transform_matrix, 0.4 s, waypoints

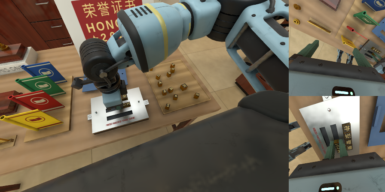R 419 3 50, 1 0 -100, 100 -7 1, 15. L 450 350 233, 0 0 -100, 20 -98 0, 110. Base. Head -20 58. Camera 201 -24 424, 49 -18 -85, -35 -94 0
right matrix: 0.067 0.998 0.006 0.419 0.998 -0.067 0.001 0.003 0.001 0.006 -1.000 0.050; gripper: 0.015
left matrix: 0.980 0.201 0.002 0.450 0.201 -0.980 0.003 0.350 0.002 -0.003 -1.000 0.233; gripper: 0.110
base: 0.000 0.000 0.000
head: -0.353 1.015

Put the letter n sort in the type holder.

right matrix: 0.070 0.998 0.005 0.419 0.997 -0.070 0.006 -0.002 0.006 0.004 -1.000 0.038; gripper: 0.010
left matrix: 0.982 0.189 0.000 0.450 0.189 -0.982 0.002 0.349 0.000 -0.002 -1.000 0.233
head: -0.352 1.014
